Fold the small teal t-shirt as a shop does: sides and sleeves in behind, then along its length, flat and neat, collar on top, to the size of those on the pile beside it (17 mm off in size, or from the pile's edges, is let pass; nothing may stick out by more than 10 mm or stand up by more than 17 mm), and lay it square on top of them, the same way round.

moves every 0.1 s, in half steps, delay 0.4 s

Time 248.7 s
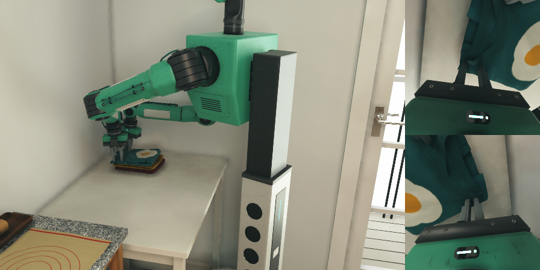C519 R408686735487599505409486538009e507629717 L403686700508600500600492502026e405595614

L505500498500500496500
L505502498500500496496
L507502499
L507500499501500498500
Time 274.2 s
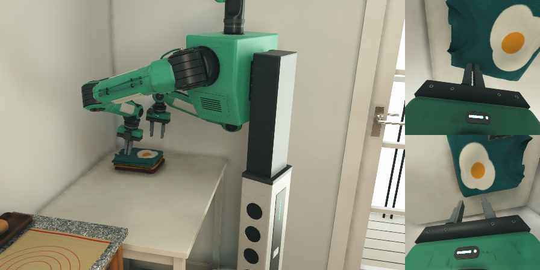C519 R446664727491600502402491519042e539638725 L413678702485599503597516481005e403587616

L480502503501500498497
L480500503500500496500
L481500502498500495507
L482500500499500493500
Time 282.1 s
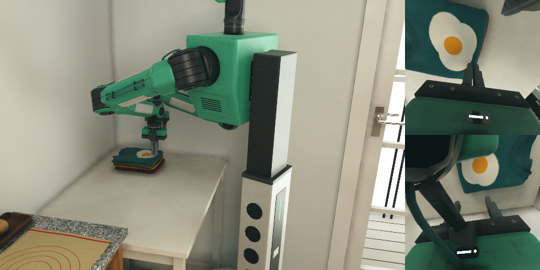C519 R446664731500600500402500519060e535636727 L446679704500600500598500481004e410593624

L501512498
L501508498
L502506496
hold
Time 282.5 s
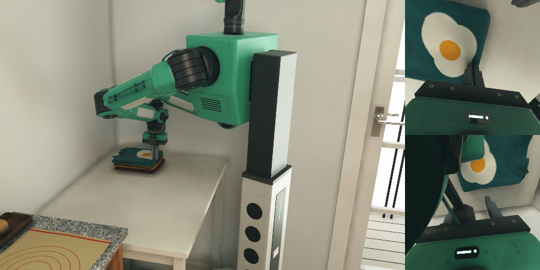C519 R446663731500600500402500519060e534636728 L447685704500600500598500481004e412596624

hold
L501504498
hold
hold
L502498496
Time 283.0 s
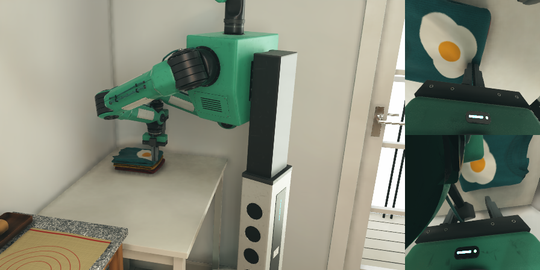C519 R446663731500600500402500519060e534636728 L446686704500600500598500481004e412597624

L502490496500500500505
L500476496
L497460492500500500518
L492444485e477468488
L488436476500500500520e470460480
Re495502493 L481436466e466462469
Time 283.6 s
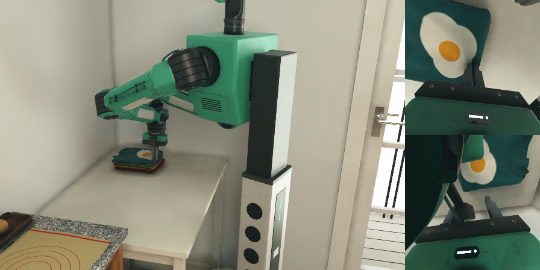C519 R446663731500600500402500519060e534636728 L447685704500600500598500481008e411596624

L475442460501500498512e464466461
L474452462
L477464466498500499500
R501498498 L486476475
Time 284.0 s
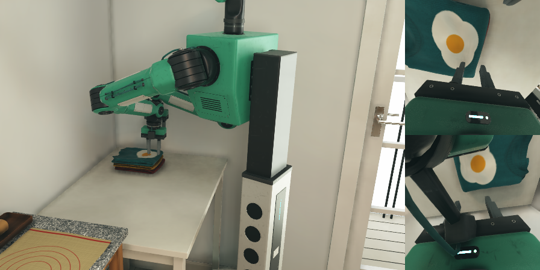C519 R446663731500600500402500519060e534635728 L445675702499600500598501481045e407590621

L492488485
hold
L499498497500500500503
hold
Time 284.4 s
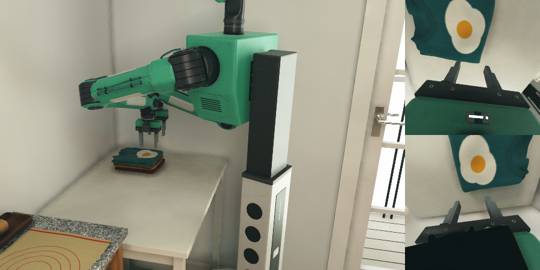C519 R446663731500600500402500519060e534636727 L440665694500600501598500481057e400584613

hold
hold
hold
L497512505500500500485
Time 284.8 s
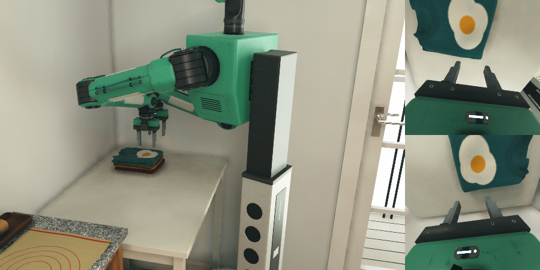C519 R446663731500600500402500519060e534636727 L438663693500600500598500481060e399583612

L493526514500500500469
L489542521
L487550525502500501489
L489552521
L490552515
